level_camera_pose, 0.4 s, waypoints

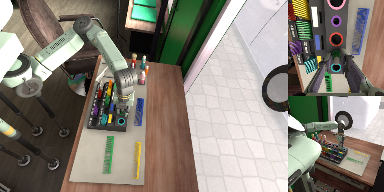R 3 694 386, 0 100 0, 100 0 -3, 25. Base. Camera 798, 13 81 57, 99 -16 0
R501673346500600500600500497025 B500500500

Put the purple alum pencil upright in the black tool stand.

R501661351
